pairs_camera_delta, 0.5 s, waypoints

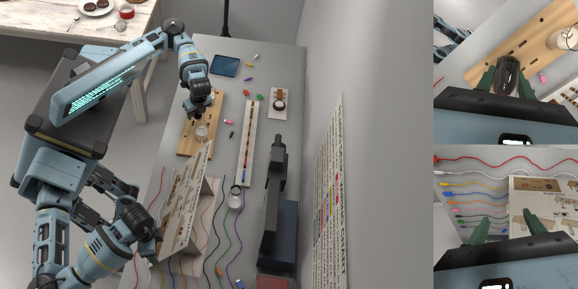R -194 327 1315, 11 59 80, -11 -79 60, 72. L -92 -127 1788, -14 43 89, 86 -40 32, 46. Base. Camera 1492, 2 -59 -80

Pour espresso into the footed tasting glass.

L: position x=+0 y=-2 z=-2 rotation rx=+6.6 ry=-2.9 rz=+2.6 grip=-6 | base forward=+0 left=+0 turn_left=+0.0
